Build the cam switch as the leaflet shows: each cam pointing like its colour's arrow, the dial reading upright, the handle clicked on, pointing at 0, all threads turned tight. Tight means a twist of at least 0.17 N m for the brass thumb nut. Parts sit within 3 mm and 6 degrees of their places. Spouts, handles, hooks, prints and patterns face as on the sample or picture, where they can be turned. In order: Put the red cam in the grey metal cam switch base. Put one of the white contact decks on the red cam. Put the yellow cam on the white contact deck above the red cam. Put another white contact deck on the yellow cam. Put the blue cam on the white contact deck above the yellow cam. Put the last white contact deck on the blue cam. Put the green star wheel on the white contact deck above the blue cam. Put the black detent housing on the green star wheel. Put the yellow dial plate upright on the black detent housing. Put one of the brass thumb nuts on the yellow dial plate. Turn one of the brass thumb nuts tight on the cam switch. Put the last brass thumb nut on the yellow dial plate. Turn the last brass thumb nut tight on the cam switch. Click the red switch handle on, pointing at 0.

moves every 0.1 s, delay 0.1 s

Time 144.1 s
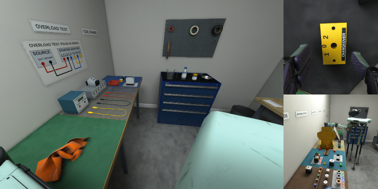C530 R339614213501600500409501458072e406568272

R500511500
R500503500500500500500
hold
hold
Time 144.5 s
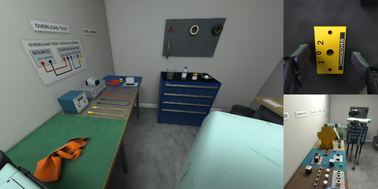C530 R338620212500600500410500456072e405571272

hold
hold
R500500501
hold
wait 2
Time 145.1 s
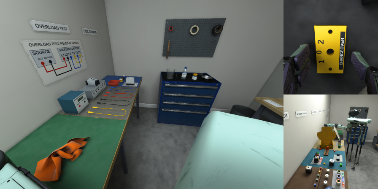C530 R338620213500600500410500456072e405571272

R500506500
R501512501
R501513501
R500511501
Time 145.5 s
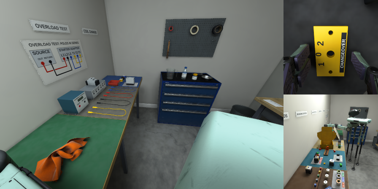C530 R339624213500600500410500456072e405573273

R500506500
R500502500
R500500500500500501500
R500500500500500501477
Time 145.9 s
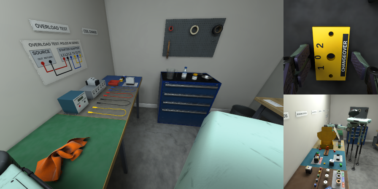C530 R339625213500600500410500456071e405574273

hold
hold
hold
hold
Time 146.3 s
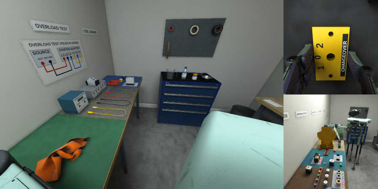C530 R339625213499600500410499456056e405574274

hold
R500500500500500500492
hold
hold
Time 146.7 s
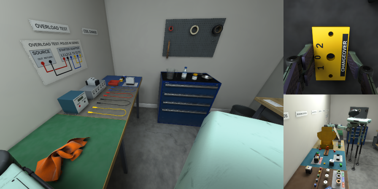C530 R339625213500600500410499456056e405574274

hold
R500491500
R500480500
R501464501500501500500e500480496
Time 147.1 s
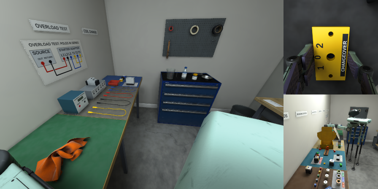C530 R339623213499600500410499456056e406573273

R504454504500504499500e503473497
R512452514500514500500
R522457526500525500500
R529470534500533500500e523483534
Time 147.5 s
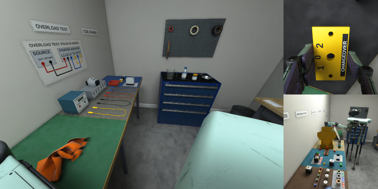C530 R342605217499600500405499470056e408564275

R531483538500537499500e528487538
R533488540500539499500e531489539
R534489540499539499500e534488537
R533489539499538499500
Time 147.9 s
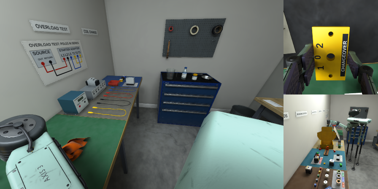C530 R356596234499600500403499524056e419558291

R533490539500539499500
R533490539500539499500e539488528
R534490538500539499500e543486526
R535490538499539499500e546487524
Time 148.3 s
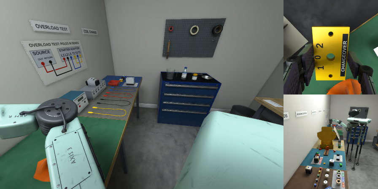C530 R370592251499600500432499574056e436553305

R536491537499538499500e547488520
R538492538500540499500e550488518
R539493536500540499500e552488515
R540495534500538499500e553489511
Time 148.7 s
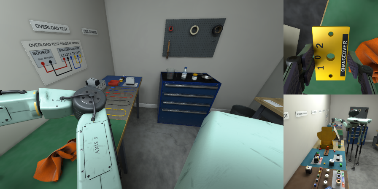C530 R385588267499600500483500599056e457548314

R542496534500539499500e557490508
R543496531499538499500e557491504
R544498530500538499500e554501504
R547500529500539499500e554509504
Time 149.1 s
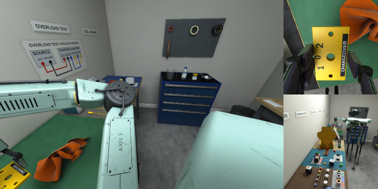C530 R403586281499600500541500591056e481543318

R548501527500538499500
R550502526500538499500
R553503525500539500500
R554505523500538500500e564501478
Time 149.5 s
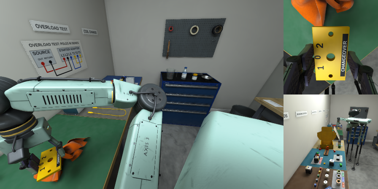C530 R424587293499600500584500554056e506546318

R554507522499537499500e562501472
R548506518499532499500
R540506513500526499500
R529505509500519499500
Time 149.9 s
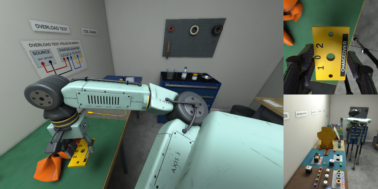C530 R446589302499600500600501505056e533547307

R520503506500513500500
R510501504500506500500
hold
R499500500
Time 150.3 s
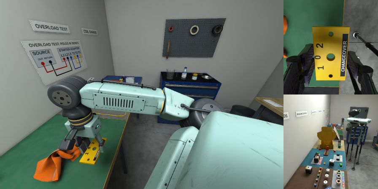C530 R454591304499600500599501489056e542549301

hold
hold
hold
B499501500
B498502500
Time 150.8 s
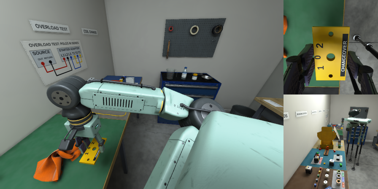C530 R453591304500600500599500489056e542548301

B497504500
B496507500
B494510500
B492512500
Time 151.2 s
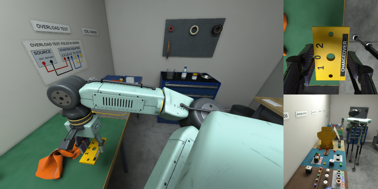C530 R453591304500600500599500489056e542548301

B490514500
B488516500
B487518499
B486521499
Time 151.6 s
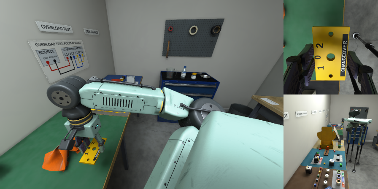C530 R453591304500600500599500489056e542548302

B484523500
B482525500
B481526500
B480529500
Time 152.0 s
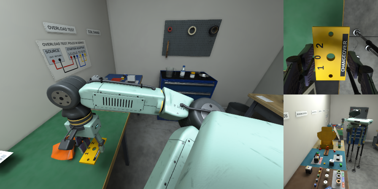C530 R453591304500600500599500489056e542548303

B479530500
B478532499
B477533499
B475536499
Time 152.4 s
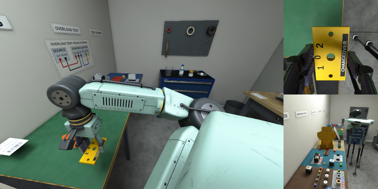C530 R453591304500600500599500489056e542548303

B474537500
B473539500
B472540500
B471541499
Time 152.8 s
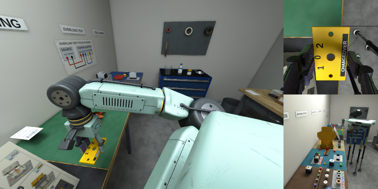C530 R453591304500600500599500489056e542548304

B471542499
B470543499
B469544500
B469545500
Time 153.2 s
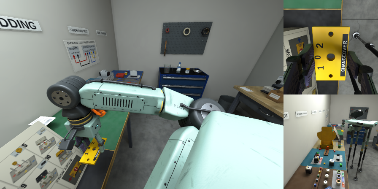C530 R453591304500600500599500489056e542548304

B468546499
B468546499
B467546499
B468546500
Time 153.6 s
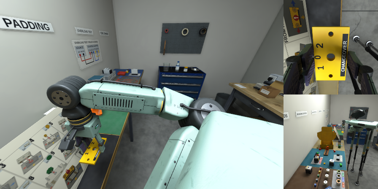C530 R453591304500600500599500489056e542548304

B468546500
B468547499
B467547499
B468546499
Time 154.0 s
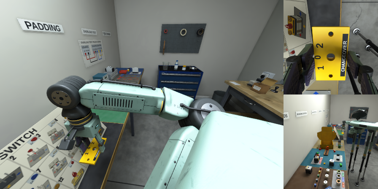C530 R453591304500600500599500489056e542548304

B468545500
B468545500
B468545500
B470544499
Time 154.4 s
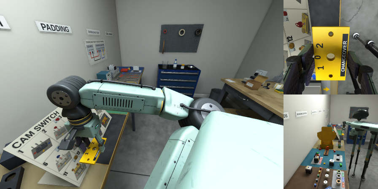C530 R453591304500600500599500489056e542548304

B470543499
B470543499
B471541500
B472541500
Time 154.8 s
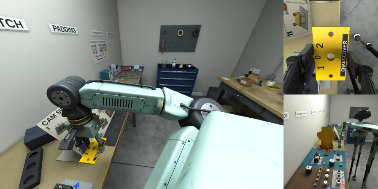C530 R453591304500600500599500489056e542548301

R500500500 B473539500
B474537499
B475535499
B477533499
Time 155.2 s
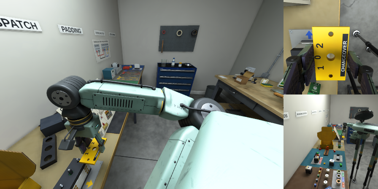C530 R453591304500600500599500489056e542548301

B478532500
B478532500
B479530500
B481527499
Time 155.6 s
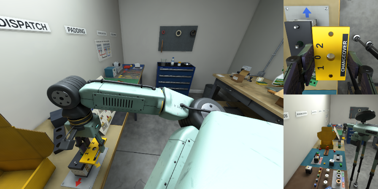C530 R453591304500600500599500489056e542548303

B483525499
B484523500
B485521500
B487519500
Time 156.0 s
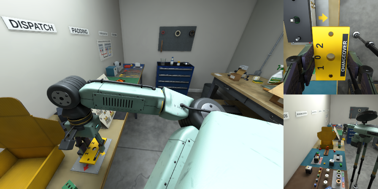C530 R453591304500600500599500489056e542548303

B488517500
B490514500
B492511500
B493510500
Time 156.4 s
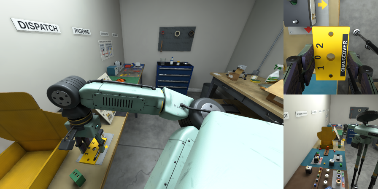C530 R453591304500600500599500489056e542548302

B495508500
B496505500
hold
hold
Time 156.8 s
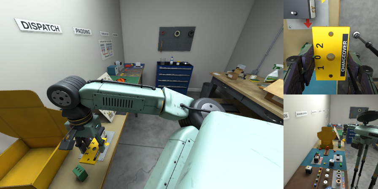C530 R453591304500600500599500489056e542548301

hold
hold
hold
R497498506
R493498515
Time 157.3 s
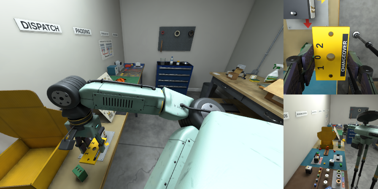C530 R453591304500600500599500489056e542548301

R487499525
R483500533
R479500541501499500500
R477500545e474499517
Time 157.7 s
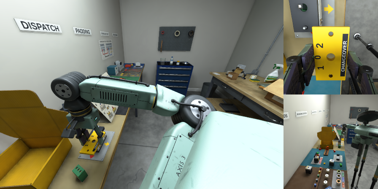C530 R448590314500600499599500489056e536549306

R478504543e475500515
R483508534e480503512
R489512521e489506509
R495513509e497506505
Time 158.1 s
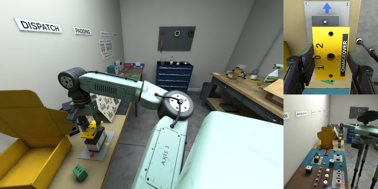C530 R439592331500600499600500490056e526549312

R499509502e501504501
R500503500500499500500
hold
hold
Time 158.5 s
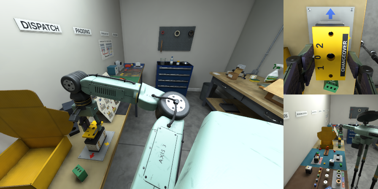C530 R438596333500600500600500491056e525551313

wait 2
R500504500
R500508500
R500510500
R500510500
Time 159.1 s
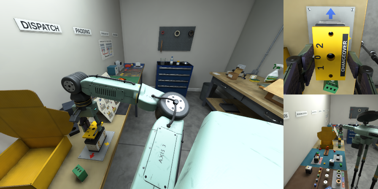C530 R438597333500600500600500491056e525552314

R500510500
R500510500
R500509500
R500508500
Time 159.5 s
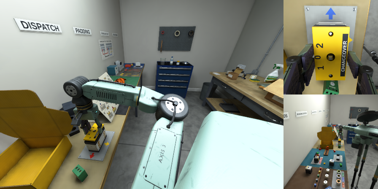C530 R438602333500600500600500491056e525555315

R500505500
hold
hold
R500501500500500500510
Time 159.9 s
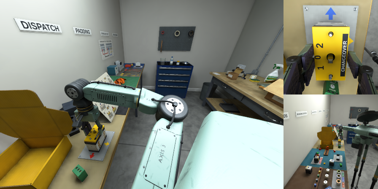C530 R438604333500600500600500491056e525555315

R500501500500500500508
hold
hold
hold
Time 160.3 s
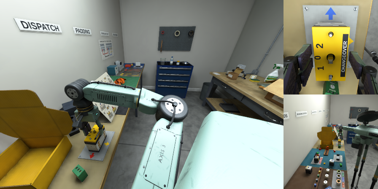C530 R438604333500600500600500491064e525555315

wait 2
R500491500
R500480499500500500478e498489497
R499469495500498500500e498483495
R498464488500493501500e497483495
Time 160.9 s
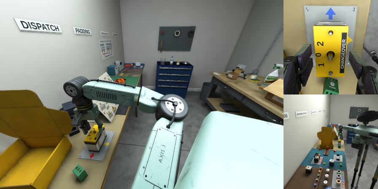C530 R438600333500600500600500491063e525553314

R494471469500484500500
R488483453500475500500
R473491450500473500500e476495508
R458494456500476500500e459491512
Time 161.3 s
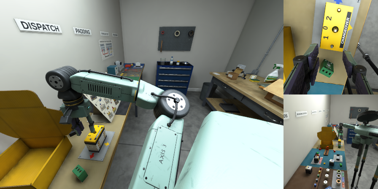C530 R435588321499600500599501513042e523549313

R447495464500480500500e446490513
R443496472499484500500e441491511
R439496476499487500500e436492507
R439497480500489500500e436494502
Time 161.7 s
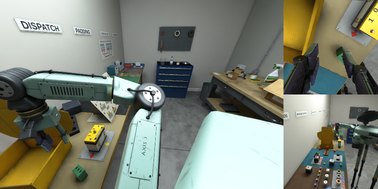C530 R414585305500600500590500543042e502544318

R438497482500489501500e436496498
R437498483500490501500e437499494
R438501485500490501500e438502490
R436504484500489501500e438505486
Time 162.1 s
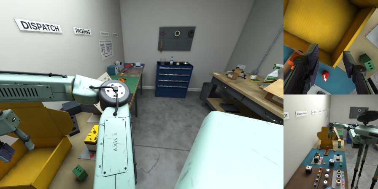C530 R388584296500600500582500557042e474542317

R437509485501489501500e440509483
R439514486501488501500e443513480
R441522487500487501500e446517478
R444530489500487501500e451521478
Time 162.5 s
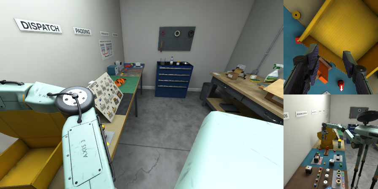C530 R361587289501600500571500570042e447546309

R448539491501487502500e456525479
R455545492501487502500e463527481
R469547495500491501500e475527488
R480547498500494501500e485525495
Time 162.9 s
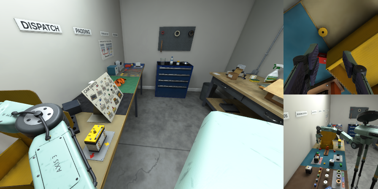C530 R338605283500600499554500584042e425559297

R491537501
R497525501
R500513501
hold
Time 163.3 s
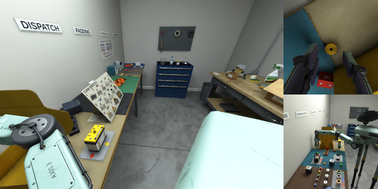C530 R334617283500600499551501586042e423564298

hold
hold
hold
R500506501500503500500
R500512501500505500500
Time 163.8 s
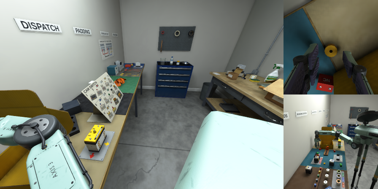C530 R334619283500600499551501586042e424564298

R500515500500504500500
R499513500
R500507500
hold
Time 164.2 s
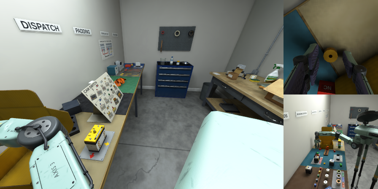C530 R334624283500600500556501583042e423567299

R500500500
R500500500500500500478
hold
hold
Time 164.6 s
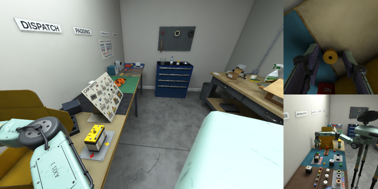C530 R334625283499600500556501583041e424568299

hold
hold
hold
hold
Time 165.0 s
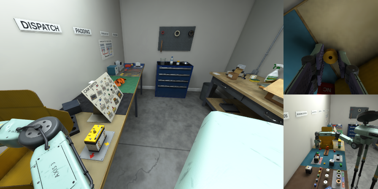C530 R334625283499600500556501583024e424568299

hold
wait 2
R500490500
R500479500e499487496
R501463500500499500500e500479494
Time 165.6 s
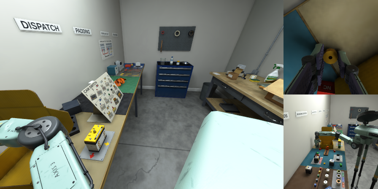C530 R334620283500600499556501583023e424565298

R506452501501496500500e502475495
R520448505501487500500e515475506
R535451510500478499500e528476517
R547460513499470499500e539481525
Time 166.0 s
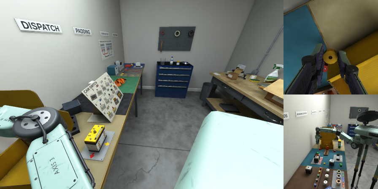C530 R340602285499600501544500590023e427557299

R555466515500463499500e547485529
R559471516500461499500e550490528
R558473516500462498500e548493523
R560474517500460498500e550497521
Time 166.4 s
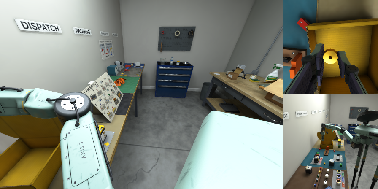C530 R363588291499600500493499600023e446551310

R560477517499461499500e549502519
R561482519499462499500e552506518
R564487521500462499500e559499513
R563494522500464499500e563499508
